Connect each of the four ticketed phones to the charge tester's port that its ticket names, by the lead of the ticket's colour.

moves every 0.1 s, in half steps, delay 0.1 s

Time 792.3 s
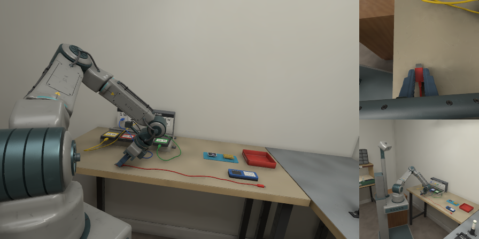C514 R446599426437578507512500599015e414502405

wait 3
R498480502500506500500e489488493
R496456504500512500500e485470479
R492432507500520500500e480452465
R491416509500524500500e477436451
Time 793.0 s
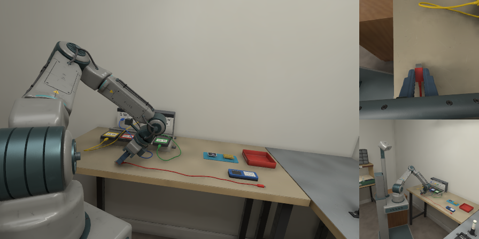C514 R446593426438578511518500598015e411497401

R485406511500528500500e472428440
R483404513500530500500e467430432
R477402516500532502500e463434422
R473400520500534502500e458440417
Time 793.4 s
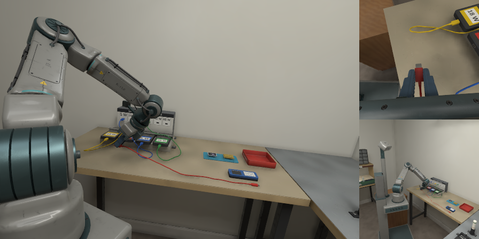C514 R443574429442578524538500592015e404482387

R476406528500536502500e459452421
R485416539500538500500e461468434
R500432556500538500500e471488460
R513448569500538500500e481504487
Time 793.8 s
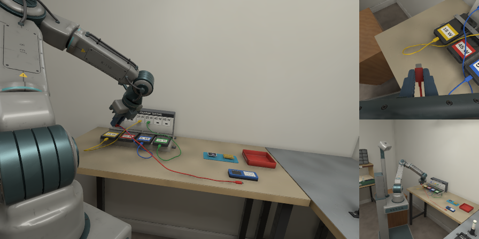C514 R438555436450578538561500579015e397475373

R528470584500538500500e491518517
R540484593500538502500e501528538
R549500599500538502500e507536550
R553512601502538500500e510544555
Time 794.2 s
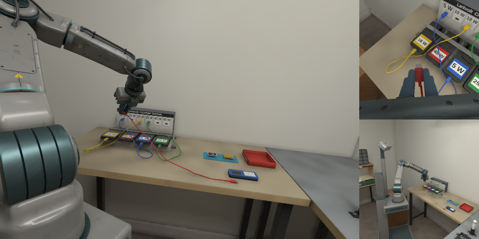C514 R445549454462578550580501560015e396480380

R555524599502538500500e510550557
R555534595500540500500e512554557
R556546588500540500500e514558555
R556556582502538498500e514562553
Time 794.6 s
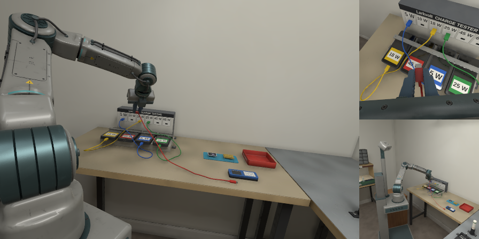C514 R455554474477578558594501535015e399491391

R556562580502538498500e516566553
R555562578500538500500e519568551
R553562577500536500500e523568549
R549560573500532500500e525566542
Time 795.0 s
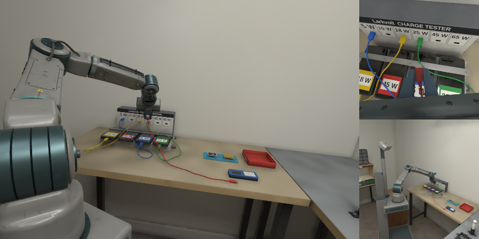C514 R466566491494578562600500509015e403505402

R536546562500526500500e522554533
R523532549500518500500e518542523
R512518533502512498500
R507512522502508498500
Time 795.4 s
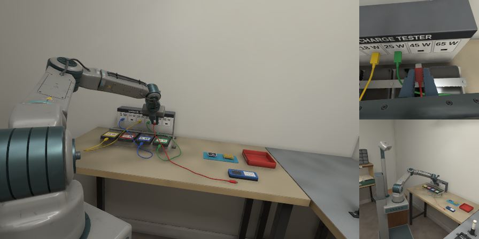C514 R473574503505578563600500492015e407514407

R503506510500504500500
hold
hold
R498500500
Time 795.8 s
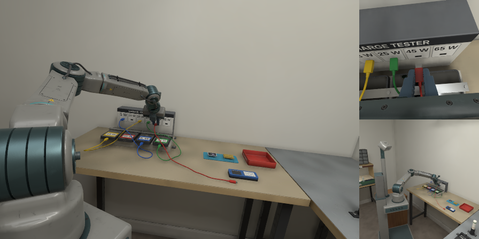C514 R473575505507578563599500490015e407515408

hold
R500500506
R503500510
R505500512
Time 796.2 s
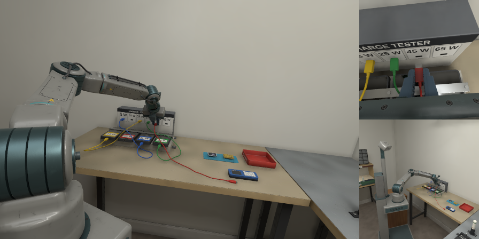C514 R473575506507578563599500490015e408516408

R503500510
hold
R500500502
hold
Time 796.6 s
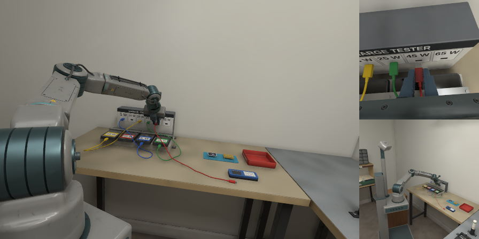C514 R473575508507578563599500490015e409516409

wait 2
R502500502
R502498506
R503498508
R501500508
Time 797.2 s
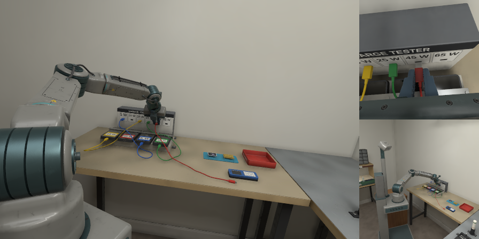C514 R474575509507578563599500490015e410516409

R501500510
R503500510
R503498510
R503500512
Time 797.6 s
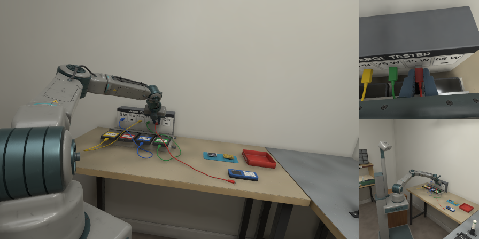C514 R474575510506578562599500490015e412517410

R503500514
R501500516
R501500518
R501500516
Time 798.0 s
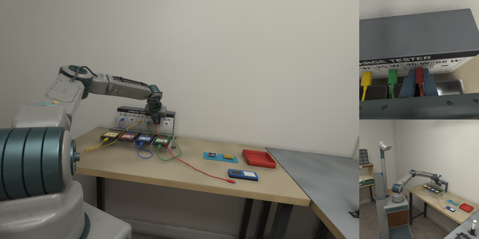C514 R474575512506579561599500490015e413518411

hold
hold
R500500506
R500500498
